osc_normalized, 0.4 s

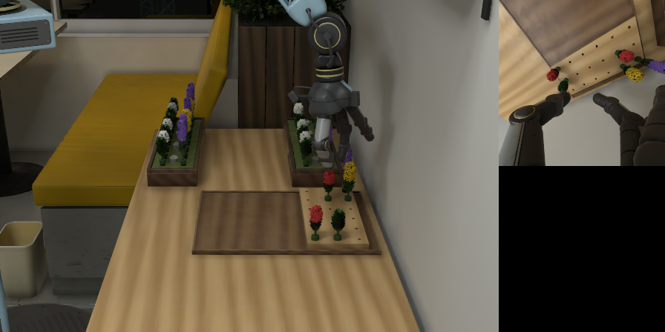R 654 -571 194, 5 -12 -99, 89 46 -1, 40, tips 0 -33 176, 30 125 157, 0 31 178, -30 125 157. Base. Camera -224 -1707 780, 46 80 -39, 87 -50 0

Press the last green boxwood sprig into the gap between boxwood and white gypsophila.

[-0.160, -0.345, -0.304, 0.014, -0.001, 0.136, 0.47, 0.000, 0.000, 0.000, 0.000, 0.000, 0.000, 0.000, 0.000, 0.000, 0.000, 0.000, 0.000, 0.000, 0.000, 0.000]
